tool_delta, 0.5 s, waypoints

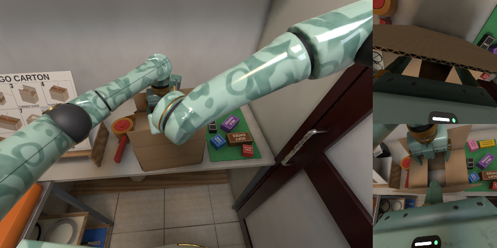R -48 359 329, -17 74 65, 96 -1 27, 0. L -85 471 467, 0 100 1, 99 -1 17, 110. Base. Head 5 49. Camera 673, 0 75 66, 100 0 0

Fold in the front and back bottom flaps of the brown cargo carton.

R499499501500500500500 L500499502500500500501 B500500500
